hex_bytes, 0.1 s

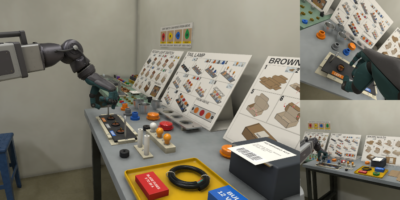R -157 223 799, 0 100 1, 97 0 25, 21, tips 18 23 112, 17 76 116, 6 42 99, -8 32 78, -18 32 70. Base. Camera 282, 1 23 97, 100 -3 0

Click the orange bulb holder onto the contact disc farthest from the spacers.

8008008008008008000D47FE7B48068138347FA7F98B9818800800800800800800800800800
